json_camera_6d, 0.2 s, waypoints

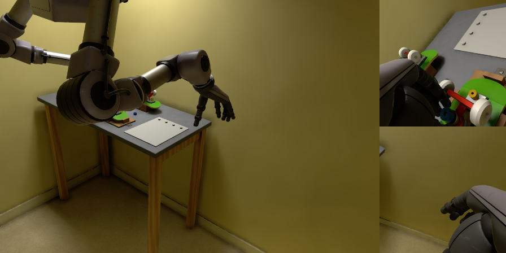R 66 -24 868, -8 90 43, 76 -22 61, 96, tips 15 -12 123, 26 105 124, 5 106 125, -16 106 122, -40 102 103. L -404 -133 1308, -9 91 41, -88 12 -46, 19, tips 14 -29 124, 22 -65 126, 5 -61 124, -12 -42 56, -28 -40 52. Base. Camera 1348, 8 -90 -43
{"right": {"position": [0.066, -0.024, 0.868], "rotation": [-0.643, -0.376, 0.668, 0.761, -0.217, 0.611], "gripper": 0.096, "thumb": [0.015, -0.012, 0.123], "index": [0.026, 0.105, 0.124], "middle": [0.005, 0.106, 0.125], "ring": [-0.016, 0.106, 0.122], "little": [-0.040, 0.102, 0.103]}, "left": {"position": [-0.404, -0.133, 1.308], "rotation": [0.465, 0.406, -0.787, -0.881, 0.122, -0.458], "gripper": 0.019, "thumb": [0.014, -0.029, 0.124], "index": [0.022, -0.065, 0.126], "middle": [0.005, -0.061, 0.124], "ring": [-0.012, -0.042, 0.056], "little": [-0.028, -0.040, 0.052]}, "base": [0.000, 0.000, 0.000]}

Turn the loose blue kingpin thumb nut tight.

{"right": {"position": [0.067, -0.024, 0.868], "rotation": [-0.643, -0.376, 0.667, 0.761, -0.218, 0.611], "gripper": 0.096, "thumb": [0.015, -0.012, 0.123], "index": [0.026, 0.105, 0.124], "middle": [0.005, 0.106, 0.125], "ring": [-0.016, 0.106, 0.122], "little": [-0.040, 0.102, 0.103]}, "left": {"position": [-0.402, -0.134, 1.308], "rotation": [0.847, 0.293, -0.443, -0.524, 0.326, -0.787], "gripper": 0.019, "thumb": [0.015, -0.029, 0.124], "index": [0.022, -0.065, 0.126], "middle": [0.005, -0.061, 0.124], "ring": [-0.012, -0.042, 0.057], "little": [-0.027, -0.039, 0.052]}, "base": [0.000, 0.000, 0.000]}
